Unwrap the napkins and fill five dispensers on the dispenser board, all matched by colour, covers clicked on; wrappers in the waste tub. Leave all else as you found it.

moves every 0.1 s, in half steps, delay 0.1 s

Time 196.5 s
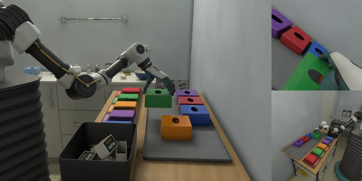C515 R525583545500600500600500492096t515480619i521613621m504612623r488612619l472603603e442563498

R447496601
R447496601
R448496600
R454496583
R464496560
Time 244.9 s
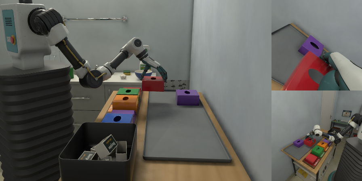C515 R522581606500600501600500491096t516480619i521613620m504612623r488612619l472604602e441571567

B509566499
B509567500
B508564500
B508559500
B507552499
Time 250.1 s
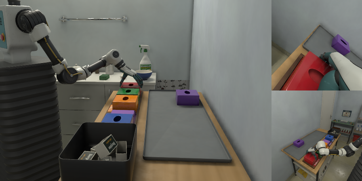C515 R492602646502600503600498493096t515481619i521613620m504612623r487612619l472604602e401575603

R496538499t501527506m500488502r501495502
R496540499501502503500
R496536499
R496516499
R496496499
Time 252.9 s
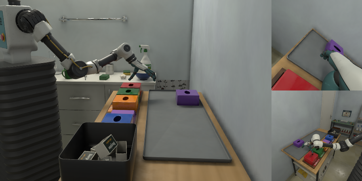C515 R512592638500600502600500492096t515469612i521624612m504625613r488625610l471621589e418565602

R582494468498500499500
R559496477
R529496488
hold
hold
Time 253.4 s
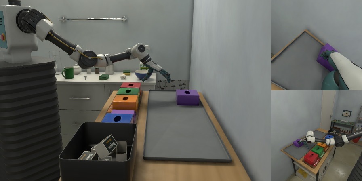C515 R531592631499600500600501492096t515469612i521624612m504625613r488625610l471621589e430552606

hold
hold
hold
B501496500
B504487500
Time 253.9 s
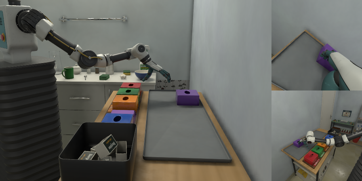C515 R531592631500600500600500492096t515469612i521624612m504625613r488625610l471621589e430553606

B507475500
B510462500
B513452501
B516446501
B516443501
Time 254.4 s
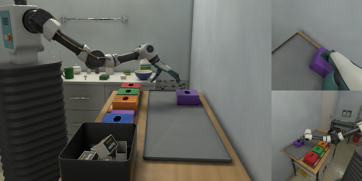C515 R546592623500600500600500492096t515469612i521624612m504625613r488625610l471621589e443552598

B516444500
R493492503 B514448500
B513455500
B510465500
B506477500
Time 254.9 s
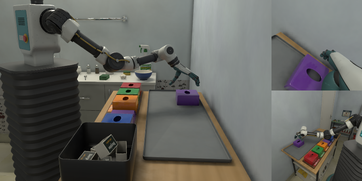C515 R571592609500600500600500492096t515469612i521624612m504625613r488625610l471621589e468553584

B502489500
hold
hold
hold
hold
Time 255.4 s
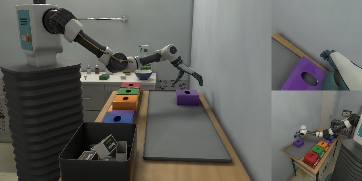C515 R573591607500600500600500492096t515469612i521624612m504625613r488625610l471621589e473553581

hold
hold
hold
hold
hold
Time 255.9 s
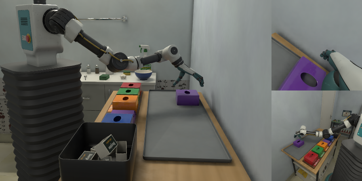C515 R574592607500600500600500492096t515469612i521624612m504625613r488625610l471621589e474552581

hold
R496514502t500499499i500501499m500500499r500501499l500501499
R497532505
R497540505
R498536503
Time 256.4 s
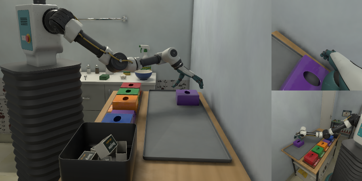C515 R574597607500600500600500492096t515468611i521625611m504625613r488626609l471621588e473553582

R497532501
R496528499
R496514499
R496504499
hold
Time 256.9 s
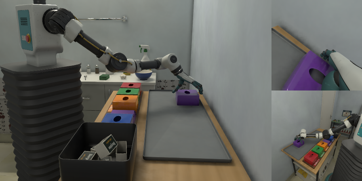C515 R574604608500600500600500492096t515468611i521625611m504625612r488626609l471621588e472553584

hold
Rt500503503i500495505m500495505r500493505l501494506
Rt500509507i500489509m500489509r500487509l501489510
Rt500511508i500487509m500488509r500487509l501489510
Rt500509505i500484509m500487508r500488508l501489508
Rt500503502i500496502m500498501r500493504l500494504
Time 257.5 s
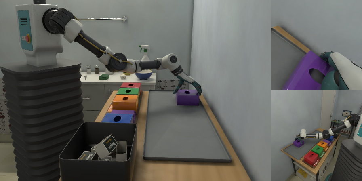C515 R574604608500600500600500492096t515475617i521616619m504616620r488615617l472612597e472553584

Rt500504501i500493503m500499499r500498501
R496500499t500516505i500487503m500498498r500496501
Rt500525508i500483504m500493500
R494496498
R489468498t499529506i500478507m500487504r500495501l500496503
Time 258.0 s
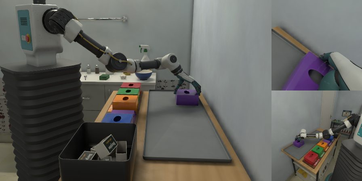C515 R574604608501600500600499492096t516479618i521612621m504612621r488611620l472606601e472553583

R480440494
R456434487t499529506m500487504r500496501
R431446478t497527505
R411456472499502502500
R399456468
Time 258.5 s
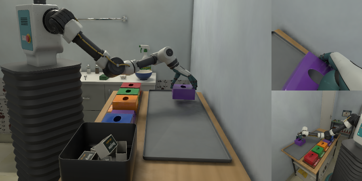C515 R566593605501600500600500492096t517480619i521613621m504612623r488612619l472602604e468560574

R390460467
R390460467
R399464471t496526505m501485503r501495501
R417470476
R445480485
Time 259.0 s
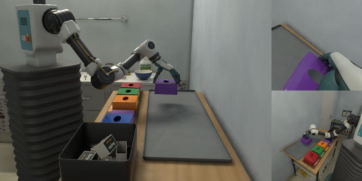C515 R540584597501600500600499491096t517481619i521614621m504612623r488612619l472602604e457567552

R474488492
Rt495526505r500496501
hold
hold
hold
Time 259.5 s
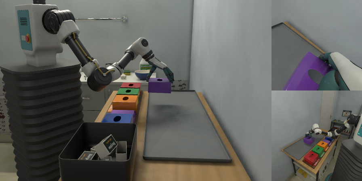C515 R533582595500600500600500491096t515480619i522614621m504612623r488612619l472602604e455567546

Rt498525505
B494500500
B483499500
B470498500
R490492493 B459498500
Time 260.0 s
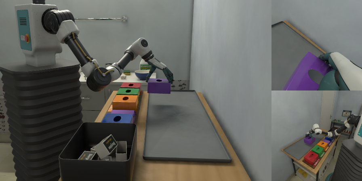C515 R531582593499600500600501491096t514480619i522614621m505612623r488613619l472602604e453567544

B449497500
B441497500
Rt499525505i498477507m500484503r500495502 B435497499
B432497499
B432496500
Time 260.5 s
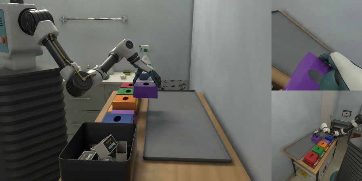C515 R510582571500600500600500491096t515480619i521614621m504612623r488612619l472602604e435567524

Rt499524505r501494502 B434496500
B438497500
B444498499
B453498500
Rt496524505 B464498500
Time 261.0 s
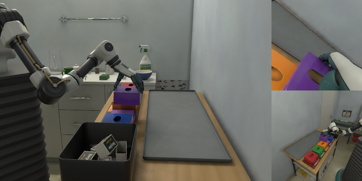C515 R488581546500600500600500491096t516480619i521614621m504612623r488612619l472602604e413567500

B475498500
B488499500
hold
hold
hold
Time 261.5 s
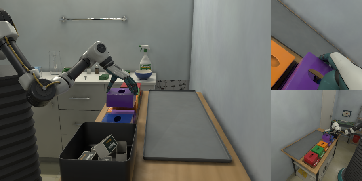C515 R483582540500600500600500491096t516480619i521614621m504612623r488612619l472602604e405567492

Rt495524505m501484503
hold
hold
hold
hold
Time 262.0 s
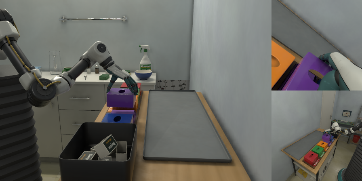C515 R483582540500600500600500491096t515480619i521613621m504611623r488612619l472602604e405567492

R504514501506502509500
R510534499512502515500
R509550497509502511500
R503552499
R497534501502500501500
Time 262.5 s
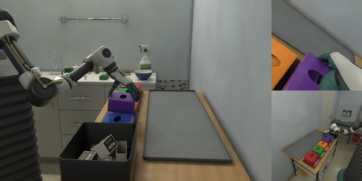C515 R484590540492600506599508490096t515480619i521613621m504611623r488612619l472602604e406565489

R496510502
hold
R499496502
R499498502
R499508502500502500500
R497518501
